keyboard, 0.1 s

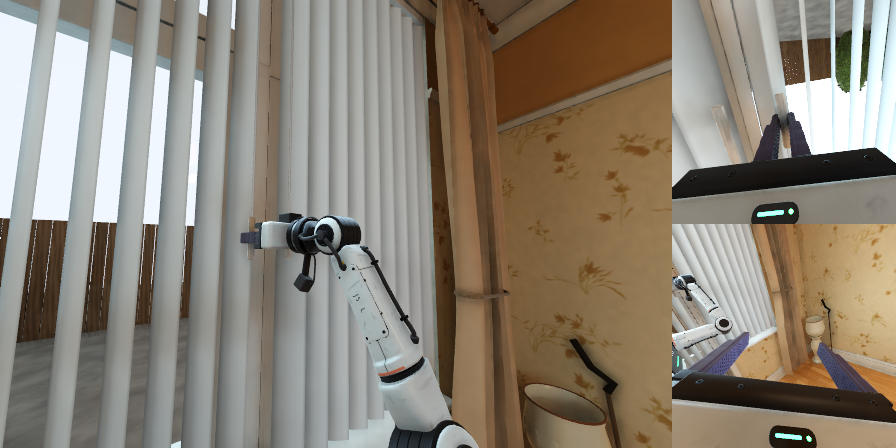R 397 194 -218, 14 15 98, 92 36 -18, 128. L -201 -16 527, -79 0 62, -62 0 -79, 16. Camera 1334, 0 -9 100, 100 0 0

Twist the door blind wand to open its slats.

L> q4 x16
